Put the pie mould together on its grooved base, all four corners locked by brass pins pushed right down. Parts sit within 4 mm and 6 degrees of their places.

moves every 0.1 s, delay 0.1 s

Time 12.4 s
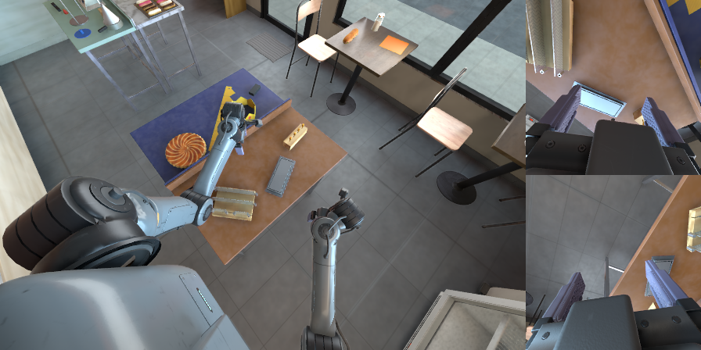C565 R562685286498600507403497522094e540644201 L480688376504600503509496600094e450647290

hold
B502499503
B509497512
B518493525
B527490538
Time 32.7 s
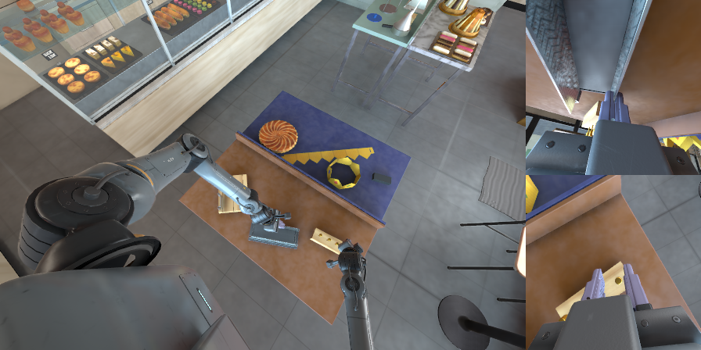C566 R603727263543585531558500419032e561644165 L527739286548587492517500599002e446626322

hold
hold
hold
hold
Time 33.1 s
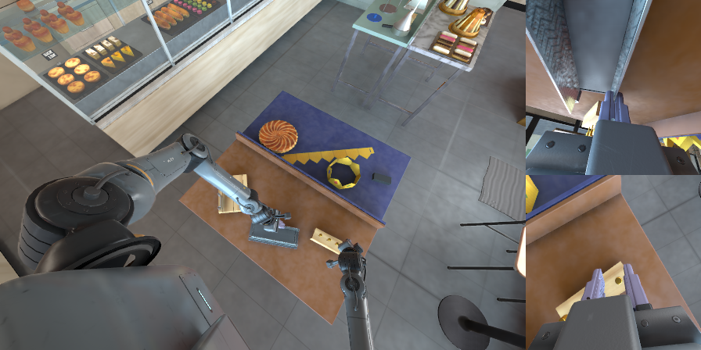C566 R603727263543585531558500419032e561644165 L527739286548587492517500599002e446626322

hold
hold
L499496500500499501500
L495480502500497502500
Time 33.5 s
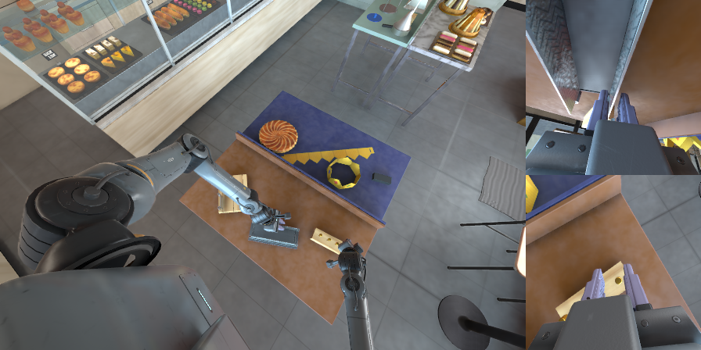C566 R603727263543585531558500419032e561644165 L527739286547588492517500599018e446626322

L488468506499492503508
L473474513497483506500
L460486517496474509500
L454496519496469509500e470491504
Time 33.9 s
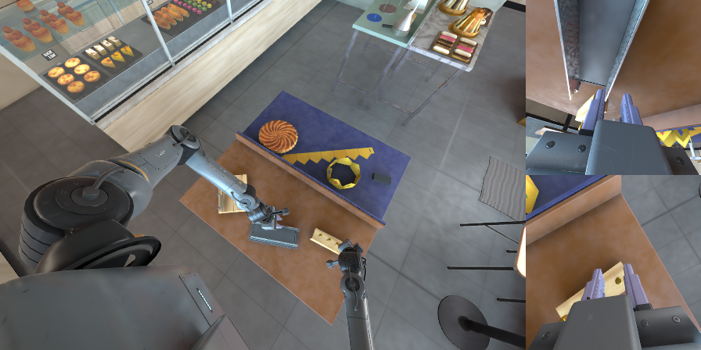C566 R603727263543585531559500419032e561644165 L521729289544590496503503600026e438621327

L453500520497468508500
L454501520499469507500
L453501520500469506500
L453501520501468505500
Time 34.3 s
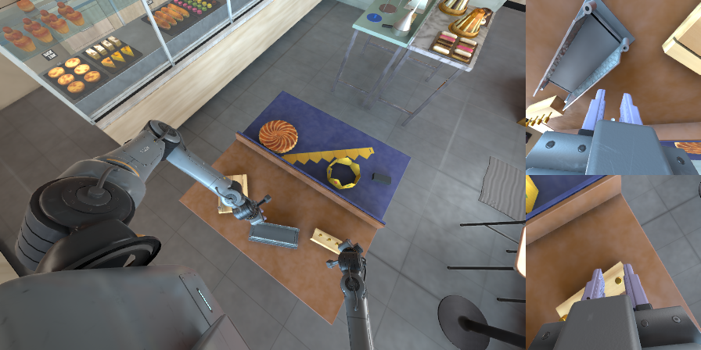C566 R603727263543585531559500419032e561644165 L501728298531595510456505590026e425617327

L453501520502468504500
L454501519503468502500
L454501520504468501500
L454500520506468500500
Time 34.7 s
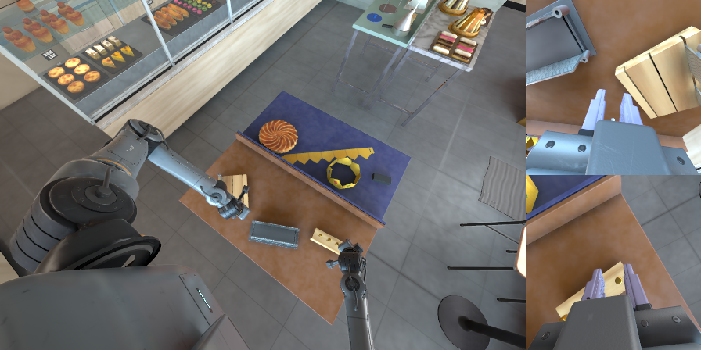C566 R603727263543585531559500419032e561644165 L477728307515595526415499553026e410613325

L455500520507468499500
L455500519507469498500
L458500518508472498500
L468500514507479498500
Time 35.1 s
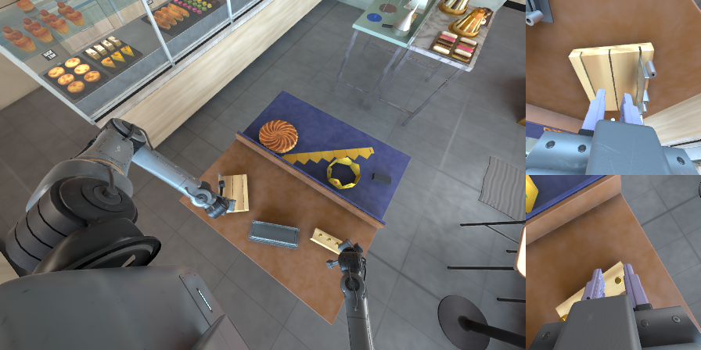C566 R603727263543585531559500419032e561644165 L457728316501592539400498508026e402610323

L480500509504487498500
L490500504502494499500
hold
L501500499
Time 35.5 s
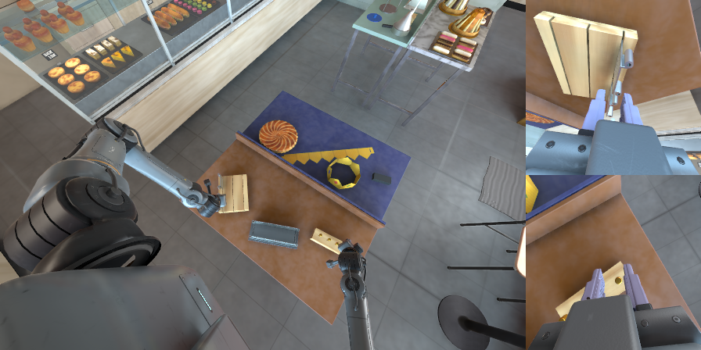C566 R603727263543585531558500419032e561644165 L449728319496590544400500490026e400609322

hold
L501502500
L500510500
L500518500
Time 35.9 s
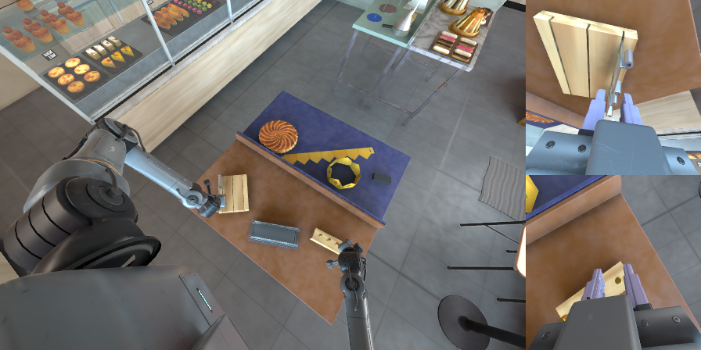C566 R603727263543585531558500419032e561644165 L449728319496590544400500490026e400610322

L500521500
L500518499
L500509500e507506500
hold
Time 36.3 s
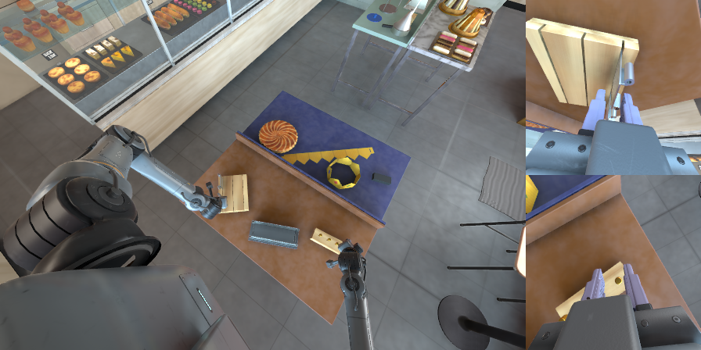C566 R603727263543585531558500419032e561644165 L449737319496590544400500490026e404615321

L500500501
L499500500500500500474
hold
hold
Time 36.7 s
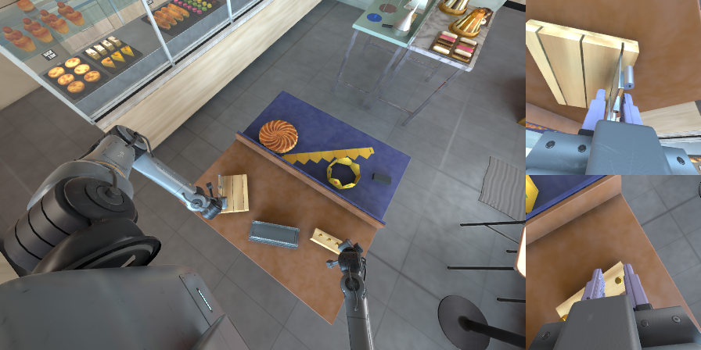C566 R603727263543585531558500419032e561644165 L449737319496590544400500490026e404615321

hold
hold
hold
L500497500
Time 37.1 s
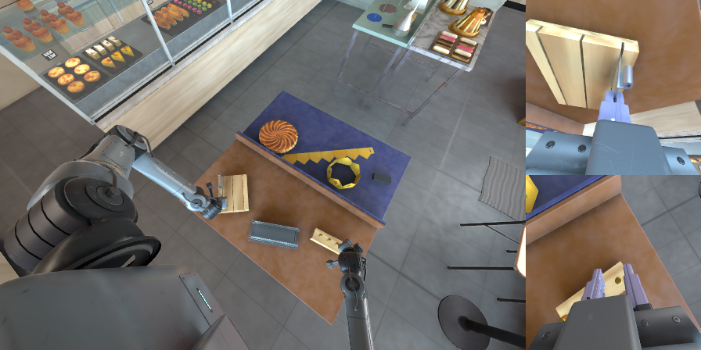C566 R603727263543585531558500419032e561644165 L449737319496590544400500490002e404615321

L500483500
L502468499
L507457496500501500500
L514455490500502500500
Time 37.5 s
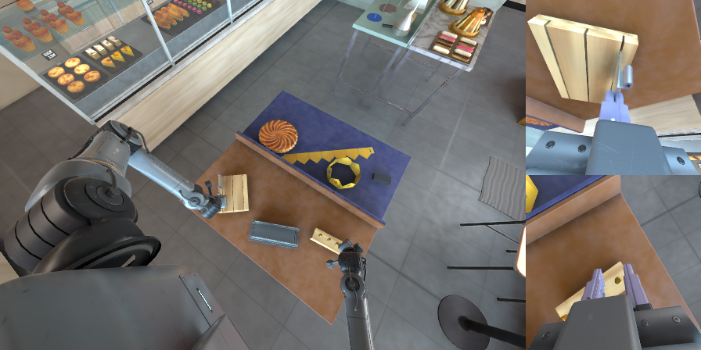C566 R603727263543585531559500419032e561644165 L450727319496590544400500491002e400608323

L526464480500504500500
L537477472500506500500
L544489467500507500500
L544497466500507501500
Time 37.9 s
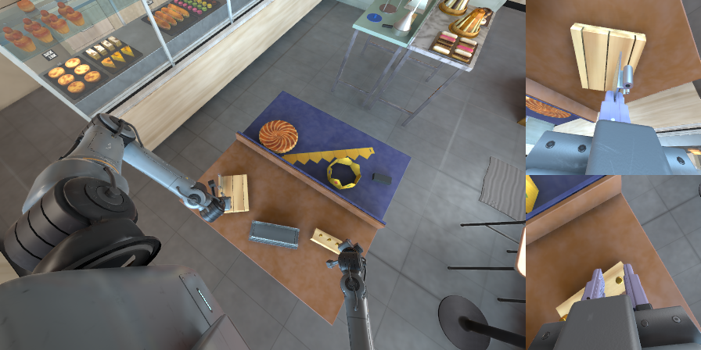C566 R603727263543585531558500419032e561644165 L463713309499590544400500498002e403611323

L545500467500507500500
L545501467500507500500
L545501467500508500500
L542504467500507500500
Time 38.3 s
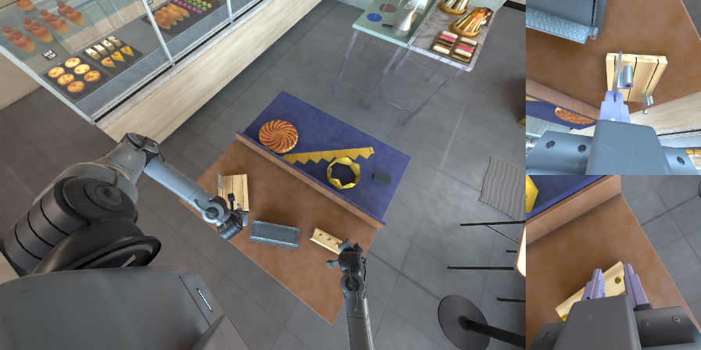C566 R603727263543585531558500419032e561644165 L480713297503590544400500507002e413623318

L536509473500506500500
L527511480500504500500
L513507490500502500500
L504502497
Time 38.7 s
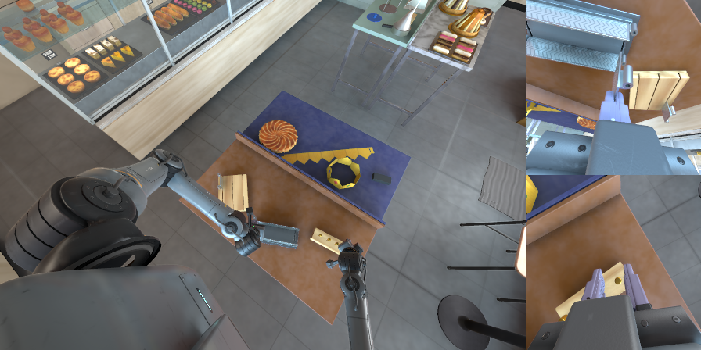C566 R603727263543585531558500419032e561644165 L497717284507590544401499516002e428634312

hold
hold
L492503502
L485507504
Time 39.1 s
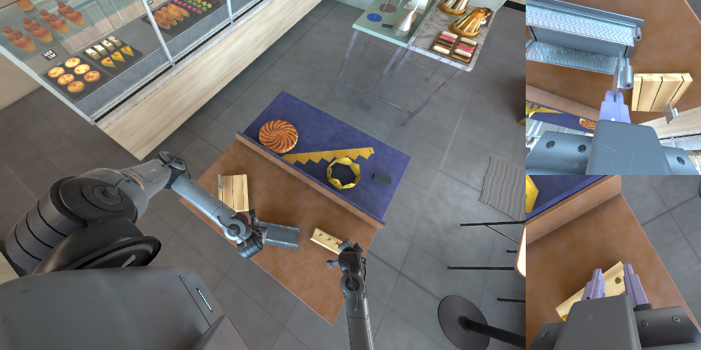C566 R603727263543585531558500419032e561644165 L497717284507590544401500517002e427633312

L488510503
L495514501
L499521500
L500527500
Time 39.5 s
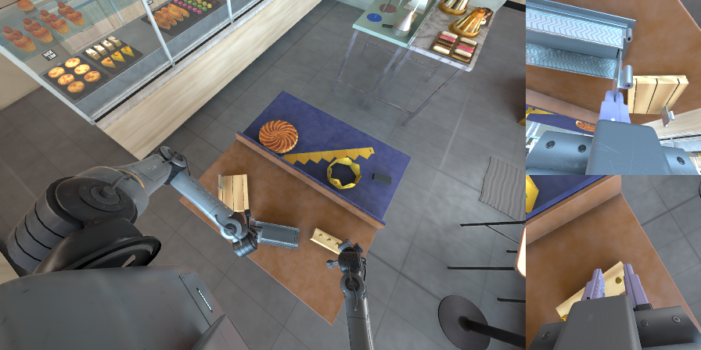C566 R603727263543585531558500419032e561644165 L493721285507590544401500517002e429632315

L500528500
L500525500
L499518499
L500511499
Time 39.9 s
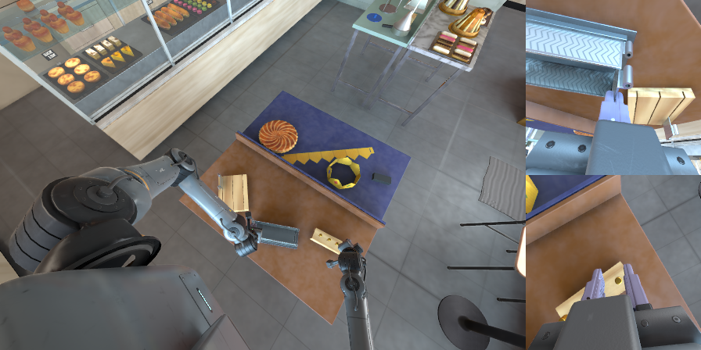C566 R603727263543585531558500419032e561644165 L493734285507589544401500517002e436634313

L500510500
L500511501
L500507500
hold
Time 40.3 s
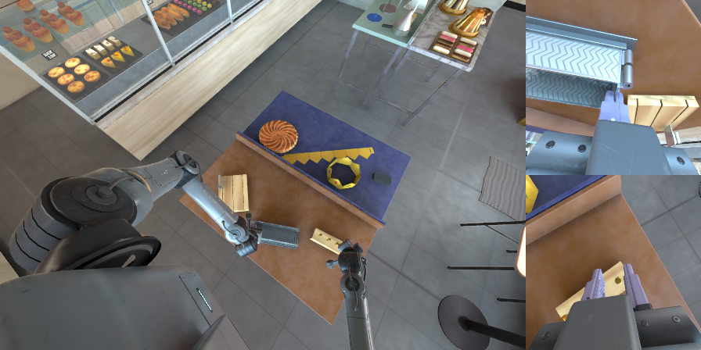C566 R603727263543585531558500419032e561644165 L493739285507589544401500517002e438635312

hold
L500501500500500500517
hold
hold
hold
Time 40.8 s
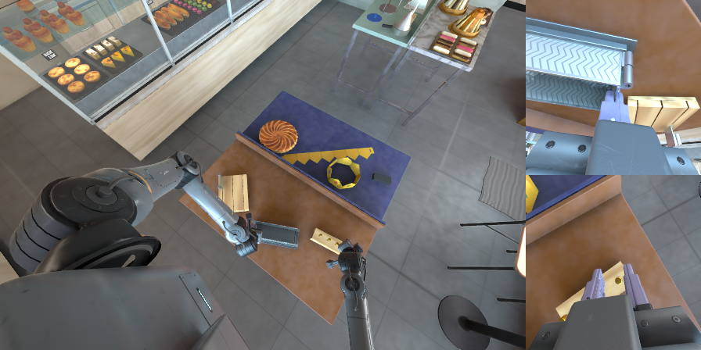C566 R603727263543585531558500419032e561644165 L493739285507590544401500517009e438635312

hold
hold
L498491501499500500500
L496474505498500499500
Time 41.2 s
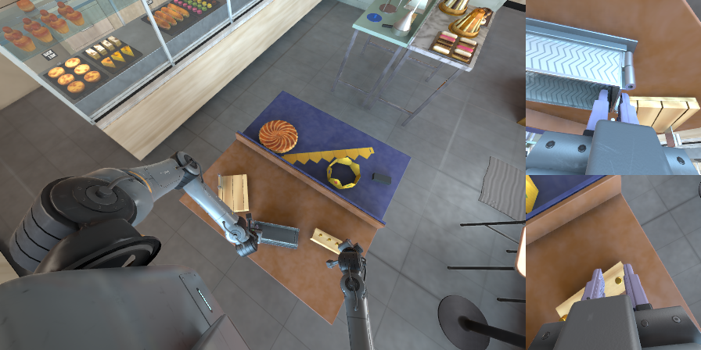C566 R603727263543585531558500419032e561644165 L493739285507590544401500517019e437635313

L489470515495498499508
L479480529490497500500
L471491538487496500500
L468497541486496499500
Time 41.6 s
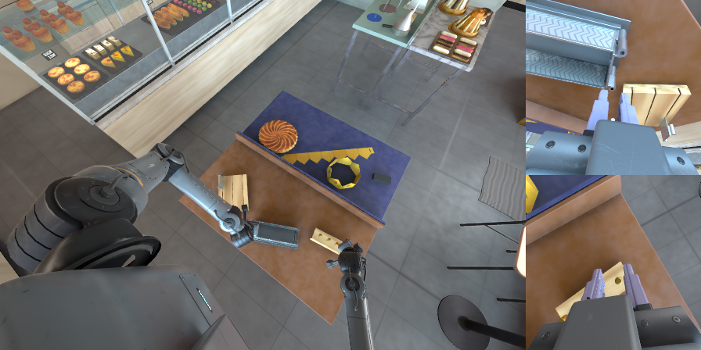C566 R603727263543585531559500419032e561644165 L488729291507593536401502514024e423629317

L469500541486495500500
L470501541486495500500
L470501541486495500500
L469501540485495501500
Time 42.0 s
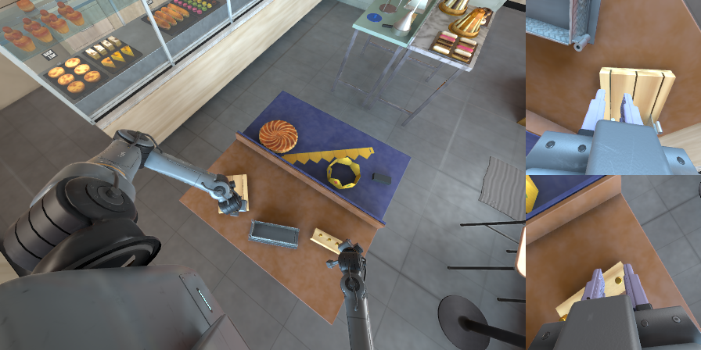C566 R603727263543585531558500419032e561644165 L472729312506599513400505505027e406614323

L469501540485495501500
L470501540486495501500
L470501540486495502500
L470501539485496502500
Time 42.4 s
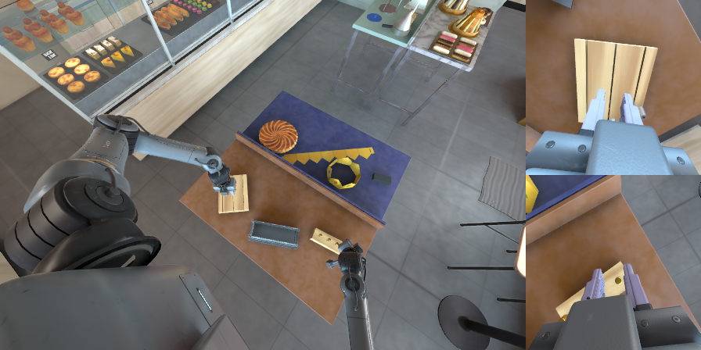C566 R603727263543585531559500419032e561644165 L458729330504600492400503497027e404607326

L474500535487496501500
L480500527490497501500
L488500516494498501500
L495500506
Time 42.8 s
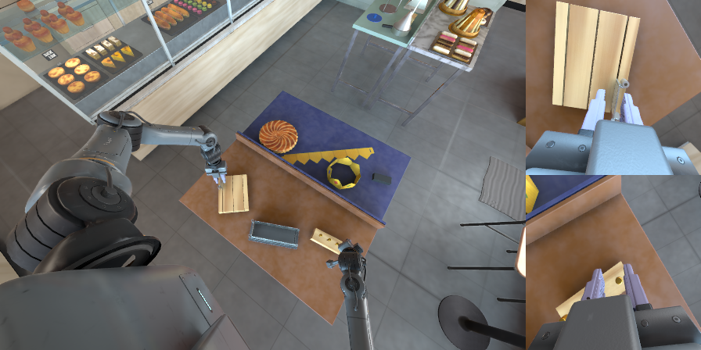C566 R603727263543585531558500419032e561644165 L448729343503597475400501491027e408608328

hold
hold
hold
L500509500
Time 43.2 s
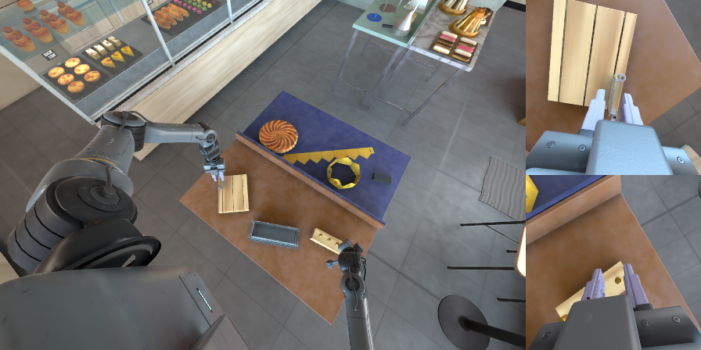C566 R603727263543585531558500419032e561644165 L447729344503596474400500490027e408608328

L500518500
L501521499
L500518500500500500474
L499511501
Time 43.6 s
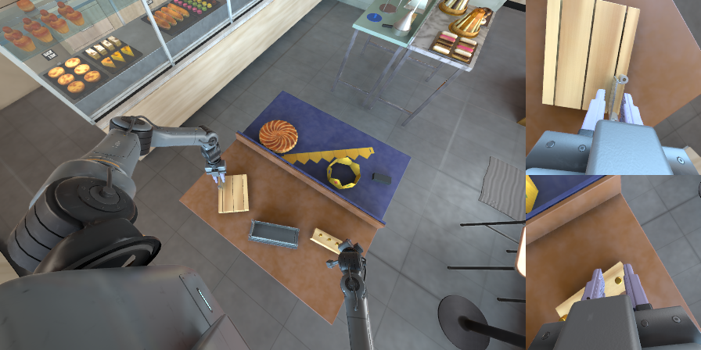C566 R603727263543585531558500419032e561644165 L447736344503596474400500490027e413613326

hold
L500500500
hold
hold
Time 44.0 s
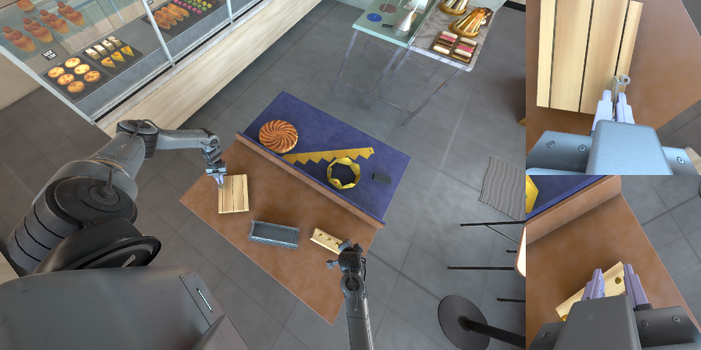C566 R603727263543585531558500419032e561644165 L447738344503596474400500490003e414614326

L500498500
L500485500
L501471500
L505459498500496500500
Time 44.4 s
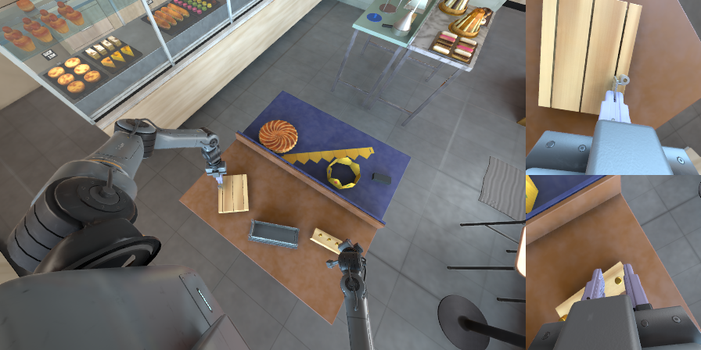C566 R603727263543585531558500419032e561644165 L447734344503597474400500490002e410609327

L511455492500490500500
L521463484500482500500
L529475478499476500500
L534486475499472500500
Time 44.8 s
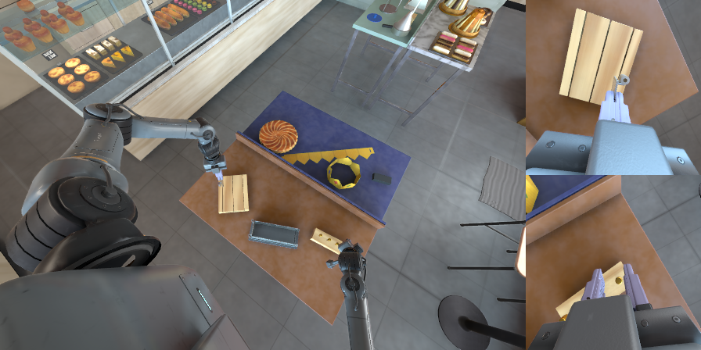C566 R603727263543585531559500419032e561644165 L452718341506597476403500475002e402600328

L534494476500471500500
L534499475500471500500
L534500475500471500500
L534500476500471499500
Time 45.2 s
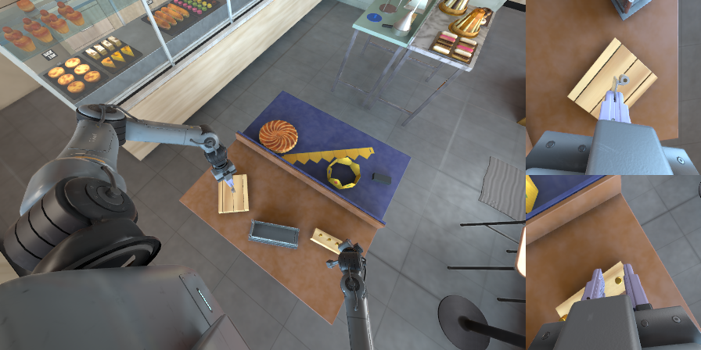C566 R603727263543585531558500419032e561644165 L469714328517597481426500433002e400602326

L533500477499471499500
L533500477499471500500e508516495
L534500477500471500500
L533500477500471500500
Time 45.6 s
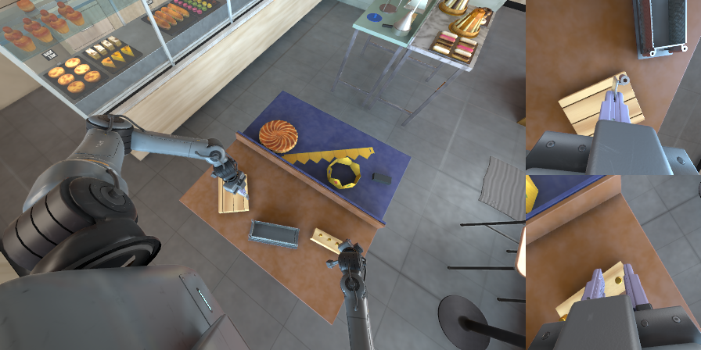C566 R603727263543585531558500419032e561644165 L484714318524597490462500407002e403610323

L532500476500471500500
L532500477500472500500
L532500476500472500500
L532500476500471500500
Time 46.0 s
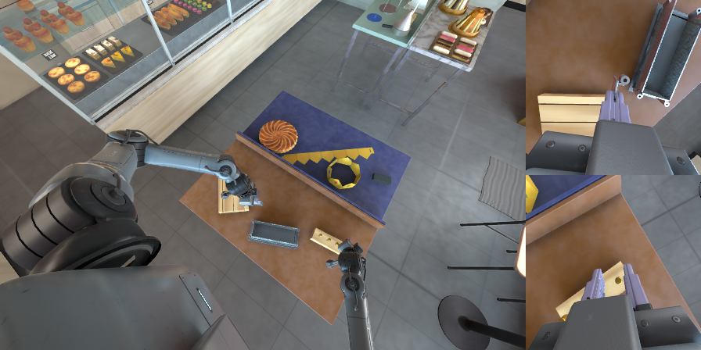C566 R603727263543585531558500419032e561644165 L498714308526597501505500400002e410622317

L532500476500471500500
L531500477500471500500
L531500477500471500500
L531500476500471500500
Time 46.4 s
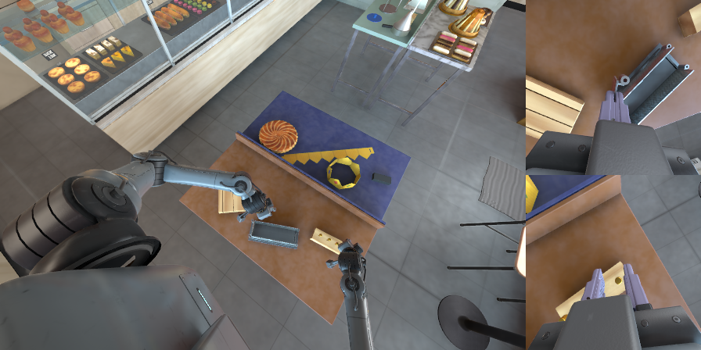C566 R603727263543585531558500419032e561644165 L512714298523597512548500412002e422637306

L531500476500472500500
L531500476501472500500
L530500476501471500500
L530501476500471500500
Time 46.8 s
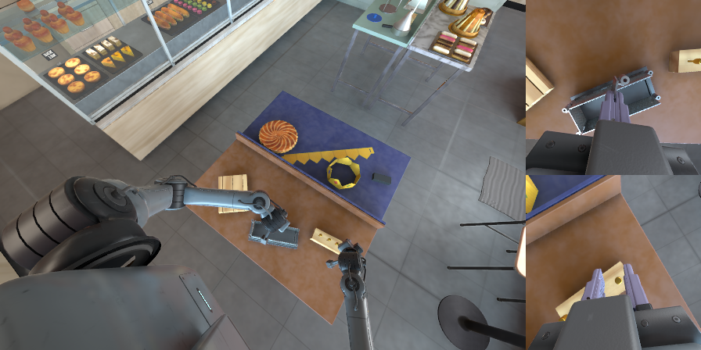C566 R603727263543585531558500419032e561644165 L524715288516597520577500437002e432645294

L530502477500473500500
L526507479500476499500
L520511483500481499500
L510508491500489500500
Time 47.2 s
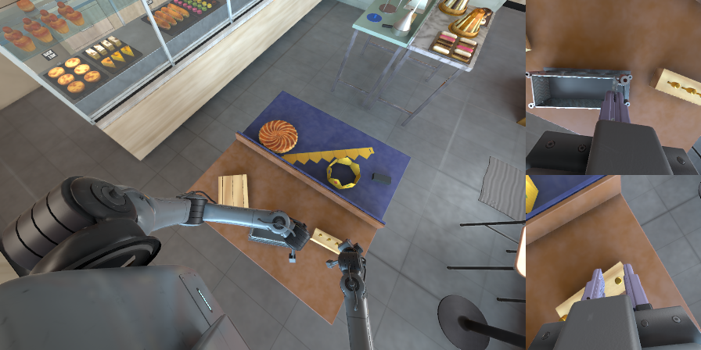C566 R603727263543585531558500419032e561644165 L537716278507597525596500474002e448649284

L504502498
hold
hold
L507502498
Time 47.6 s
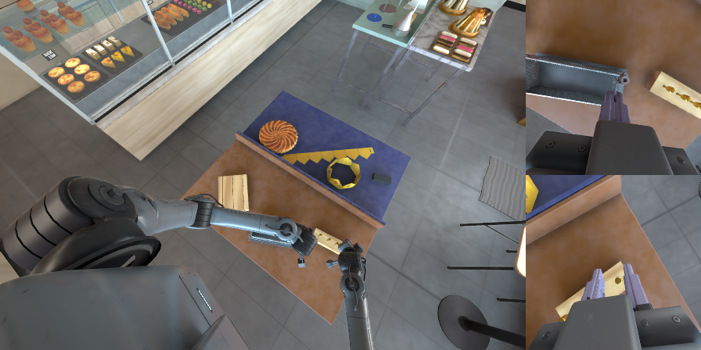C566 R603727263543585531558500419032e561644165 L540718276504597525599500483002e452649283

L514506497
L513510498
L506514499
L500521500
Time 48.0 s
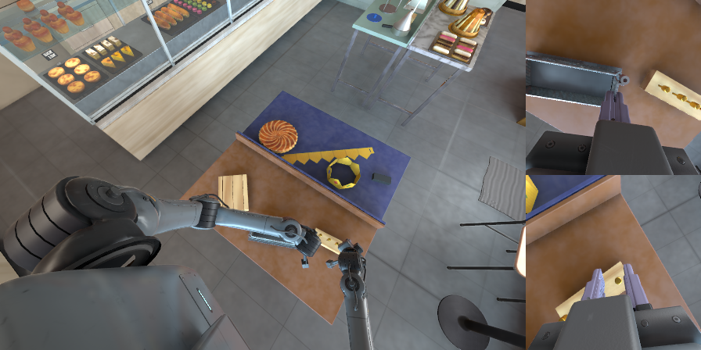C566 R603727263543585531558500419032e561644165 L544722275504597525599500483002e458648282

L500526500e511497506
L500527500
R500502500 L500525500
R499510498 L499518499
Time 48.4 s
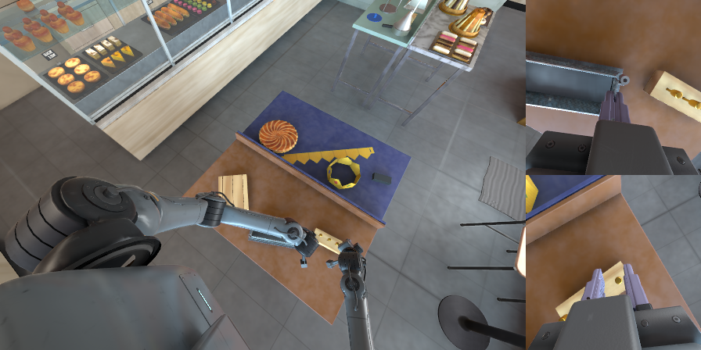C566 R603727263543585531558500419032e561644165 L544733275504597526599500483002e462647284

R498518495 L500511500
R499520497 L500510500
R500518499 L500511500
R500510500 L500507500
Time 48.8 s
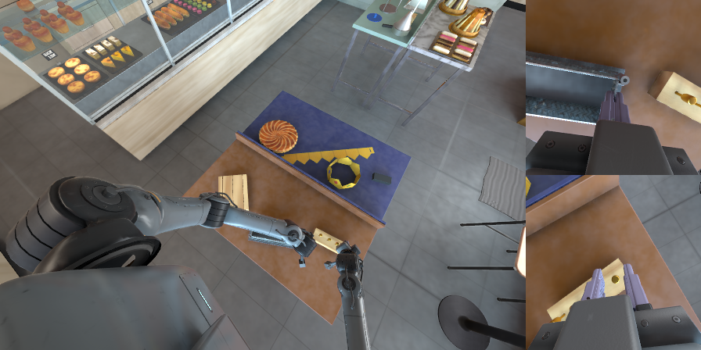C566 R603733262543585531558500419032e560644167 L544738275504597525599500483002e464646283

hold
R500501499
L500501500
R500500500500500499477 L500501500500500500516
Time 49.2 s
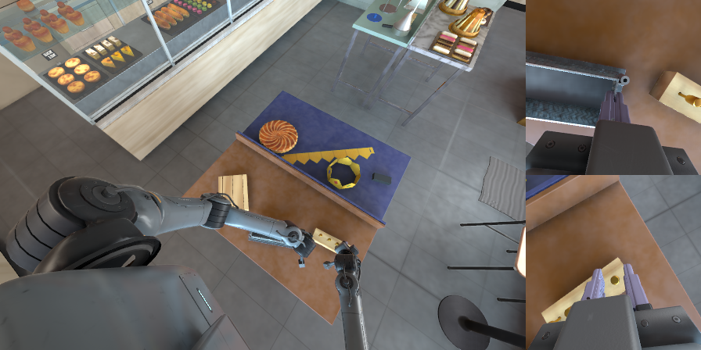C566 R603736262543585531558500419032e559645168 L544740275504597526599500483002e465646283

hold
hold
hold
hold
